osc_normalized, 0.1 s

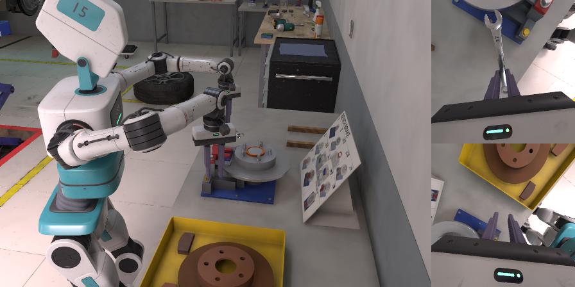R 464 -151 213, 0 0 -100, -98 -17 0, 28. L 541 407 138, 0 0 -100, -92 -39 0, 16. Base. Camera 409 -1257 909, 5 88 -47, 100 -5 0

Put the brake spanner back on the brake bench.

[0.000, 0.000, 0.000, 0.000, 0.000, 0.000, 0.56, -0.004, 0.008, -0.041, 0.002, 0.001, 0.238, 0.99, 0.000, 0.000, 0.000]
